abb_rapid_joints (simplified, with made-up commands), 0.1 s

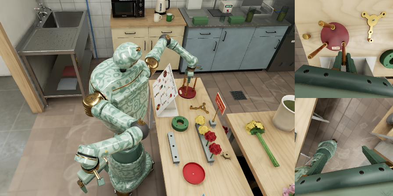R joints 95 -9 67 108 23 145 22, 332 -484 1242, 0 0 -100, 0 -100 0, 110. L joints 67 115 -101 94 117 -63 23, 153 666 993, 2 1 -100, 52 -86 0, 13. Torso joints 441. Base. Camera 736 -646 2118, -45 56 -70, 77 64 2
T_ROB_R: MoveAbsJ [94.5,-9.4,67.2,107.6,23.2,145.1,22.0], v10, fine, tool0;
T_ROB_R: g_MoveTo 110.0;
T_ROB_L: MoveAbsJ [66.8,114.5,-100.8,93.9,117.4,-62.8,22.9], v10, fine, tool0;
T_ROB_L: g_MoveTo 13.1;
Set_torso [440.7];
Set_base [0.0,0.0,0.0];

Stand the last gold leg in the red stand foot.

T_ROB_L: MoveAbsJ [66.7,113.1,-102.4,92.9,116.8,-60.9,22.5], v80, fine, tool0;
T_ROB_L: g_MoveTo 0.2;
Set_base [0.1,-0.1,0.0];
